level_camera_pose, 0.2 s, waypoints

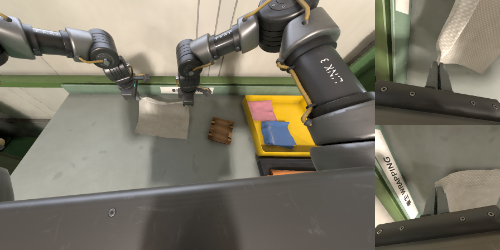R 2 493 447, -1 96 28, 0 28 -96, 2. L -256 474 466, -1 96 27, 1 27 -96, 2. Base. Head -5 58. Camera 605, 0 85 53, 100 0 0
R500623362499596528500528404002 L436618366499596527501527404002 B500500500 E500500

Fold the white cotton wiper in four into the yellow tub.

R500627365499595530500530405000 L436624371499595530501530405000
